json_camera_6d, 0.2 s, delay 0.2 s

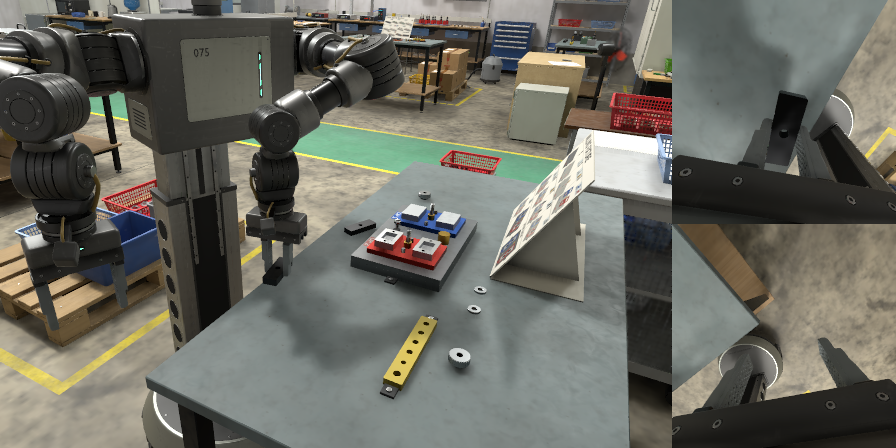R -355 121 691, -3 90 43, -79 25 -56, 80. L -118 88 981, -3 90 43, -96 -15 25, 29. Base. Camera 1422, 3 -90 -44
{"right": {"position": [-0.355, 0.121, 0.691], "rotation": [0.612, 0.356, -0.706, -0.790, 0.246, -0.561], "gripper": 0.080}, "left": {"position": [-0.118, 0.088, 0.981], "rotation": [-0.291, 0.404, -0.867, -0.956, -0.150, 0.250], "gripper": 0.029}, "base": [0.000, 0.000, 0.000]}

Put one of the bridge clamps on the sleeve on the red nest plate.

{"right": {"position": [-0.354, 0.121, 0.692], "rotation": [0.612, 0.356, -0.706, -0.790, 0.245, -0.562], "gripper": 0.080}, "left": {"position": [-0.056, 0.060, 1.002], "rotation": [-0.002, 0.432, -0.902, -1.000, -0.027, -0.011], "gripper": 0.000}, "base": [0.000, 0.000, 0.000]}
